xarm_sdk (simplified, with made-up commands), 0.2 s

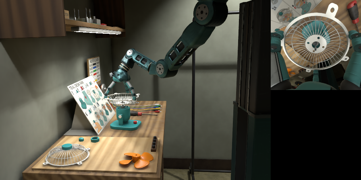R 465 -377 172, 0 0 -100, -97 -25 0, 148, tips 0 -95 145, 84 48 144, -84 48 145. Base. Camera 383 1102 495, 1 -98 -19, -100 0 -3
arm.set_servo_cartesian([464.8, -376.7, 171.8, 179.8, 0.1, -75.8])
arm.set_gripper_position(850)
arm.move_thumb(0.0, -94.8, 145.5)
arm.move_index(83.7, 48.4, 144.3)
arm.move_middle(-83.7, 48.3, 144.7)
base.move(0.0, 0.0, 0.0)

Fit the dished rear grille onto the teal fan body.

arm.set_servo_cartesian([464.9, -376.9, 154.6, 180.0, -0.2, -75.9])
arm.move_thumb(0.0, -85.1, 149.4)
arm.move_index(70.9, 39.4, 150.5)
arm.move_middle(-71.6, 40.3, 150.8)
